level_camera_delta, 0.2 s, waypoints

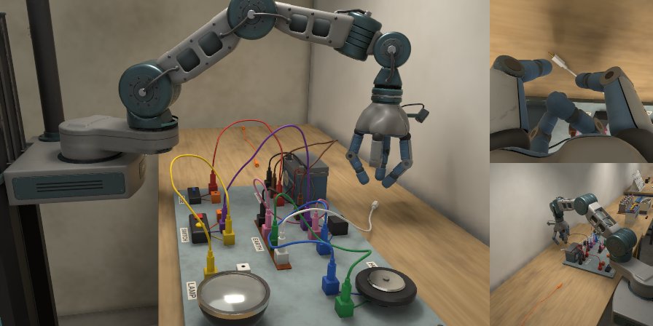R 278 318 849, -5 99 -9, -44 -11 -89, 9, tips 0 -51 158, 22 0 157, 0 -23 109, -23 0 158. Base. Camera 1247, 0 32 95, 100 -1 0

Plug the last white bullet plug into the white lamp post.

R500510500500500500501t500500500i499500500m500500500r500500500 B500500500
